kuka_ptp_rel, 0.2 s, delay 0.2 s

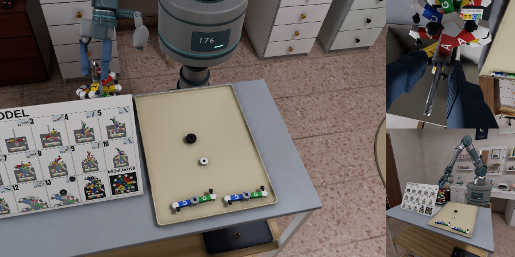R joints 56 28 126 -78 -24 44, 420 -402 201, 60 -18 -78, 28 96 0, 32. Torso joints 245. Base. Camera 1182 -360 962, -57 18 -80, 21 97 8

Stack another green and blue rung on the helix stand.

PTP_REL {A1 -1.98, A2 -6.86, A3 3.40, A4 -2.87, A5 3.43, A6 8.84}
